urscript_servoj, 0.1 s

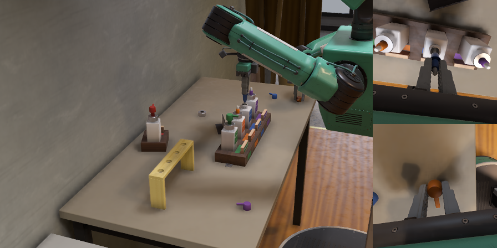R joints 72 96 -95 135 -106 73 -51, 332 -434 17, 1 0 -100, -100 -5 -1, 23. L joints 120 14 -112 111 -66 69 -90, 454 -14 189, 0 0 -100, 6 -100 0, 11. Torso joints 574. Base. Camera -105 1645 867, 40 -81 -43, -90 -43 -3
servoj([1.2626, 1.6677, -1.6576, 2.3488, -1.8422, 1.2682, -0.8940]) # right
rq_move(202) # right
servoj([2.0972, 0.2491, -1.9503, 1.9404, -1.1564, 1.1981, -1.5640]) # left
rq_move(229) # left
set_torso([0.574])
set_base([0.000, 0.000, 0.0000])

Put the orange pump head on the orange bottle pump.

servoj([1.2602, 1.6658, -1.6610, 2.3456, -1.8420, 1.2638, -0.8950]) # right
rq_move(255) # right
servoj([2.0709, 0.2378, -1.9788, 1.9488, -1.1953, 1.1624, -1.5456]) # left
rq_move(254) # left
set_base([0.000, 0.000, 0.0005])
